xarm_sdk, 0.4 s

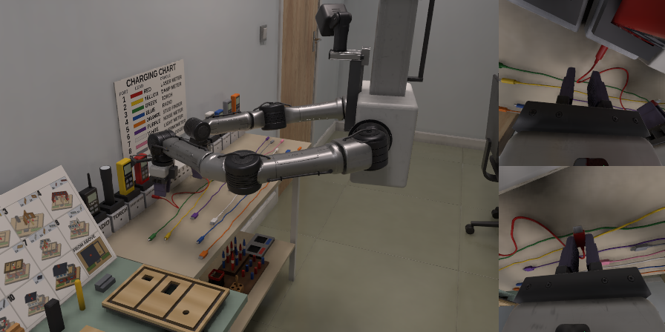R 628 83 58, 0 0 -100, -26 -97 0, 15. L 693 268 73, 9 1 -100, 4 -100 0, 24. Base. Camera 82 1514 768, 22 -89 -41, -97 -24 0
right.set_servo_cartesian([628.4, 82.8, 57.9, -179.8, 0.0, -14.8])
right.set_gripper_position(135)
left.set_servo_cartesian([692.8, 267.6, 73.3, -179.9, -5.3, 2.0])
left.set_gripper_position(214)
base.move(0.0, 0.0, 0.0)

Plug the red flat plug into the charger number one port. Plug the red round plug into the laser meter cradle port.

right.set_servo_cartesian([628.2, 82.6, 57.8, -179.8, 0.0, -14.8])
right.set_gripper_position(0)
left.set_servo_cartesian([663.4, 317.3, 72.6, -179.8, -5.2, 33.7])
